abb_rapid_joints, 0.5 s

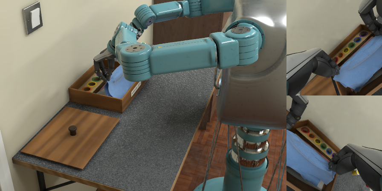R joints 79 20 -77 88 42 -82 66, 583 -62 117, -8 0 -100, 100 0 -8, 0, tips 15 40 124, 22 47 124, 4 47 126. L joints 90 31 -91 95 51 -73 71, 579 119 123, -7 0 -100, -100 0 7, 0, tips 13 -40 125, 21 -48 125, 4 -49 126. Torso joints 275. Base. Camera -27 1277 845, 31 -79 -53, -93 -37 1
T_ROB_R: MoveAbsJ [79.3,20.1,-76.6,88.1,42.2,-81.8,65.7], vmax, fine, tool0;
T_ROB_R: g_MoveTo 0.0;
T_ROB_R: Set_thumb [15.4,39.9,123.7];
T_ROB_R: Set_index [22.1,47.1,124.2];
T_ROB_R: Set_middle [4.1,47.0,125.8];
T_ROB_L: MoveAbsJ [89.8,31.2,-90.7,95.5,50.8,-72.8,70.8], vmax, fine, tool0;
T_ROB_L: g_MoveTo 0.0;
T_ROB_L: Set_thumb [12.8,-40.4,124.9];
T_ROB_L: Set_index [20.8,-48.4,124.7];
T_ROB_L: Set_middle [3.6,-49.0,125.7];
Set_torso [275.2];
Set_base [0.0,0.0,0.0];

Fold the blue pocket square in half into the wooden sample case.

T_ROB_R: MoveAbsJ [79.2,15.8,-76.3,75.3,45.2,-77.3,59.0], vmax, fine, tool0;
T_ROB_R: Set_thumb [16.8,55.9,117.6];
T_ROB_R: Set_index [20.2,38.5,120.2];
T_ROB_R: Set_middle [4.7,39.7,122.1];
T_ROB_L: MoveAbsJ [89.0,26.2,-91.2,82.1,56.1,-68.5,63.1], vmax, fine, tool0;
T_ROB_L: g_MoveTo 0.2;
T_ROB_L: Set_thumb [16.8,-61.3,115.8];
T_ROB_L: Set_index [19.5,-35.6,118.7];
T_ROB_L: Set_middle [4.8,-42.4,121.5];
Set_torso [276.4];
